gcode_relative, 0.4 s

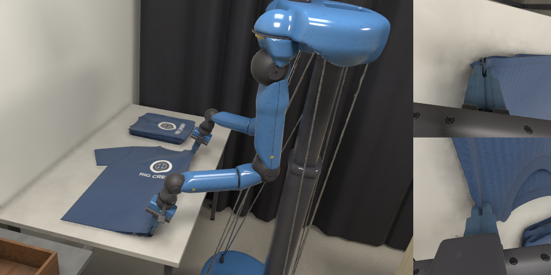R 396 -302 49, 33 0 -94, 94 0 33, 4. L 393 315 49, 33 0 -94, 94 0 33, 4. Base. Camera 62 1271 945, 15 -88 -45, -97 -22 10

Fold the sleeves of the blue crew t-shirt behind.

T1 G91 G1 X-23.0 Y0.3 Z-15.9 A-0.3 B0.3 C0.0 S3.7
T2 G91 G1 X-23.2 Y-0.4 Z-17.0 A0.2 B0.5 C0.0 S4.6
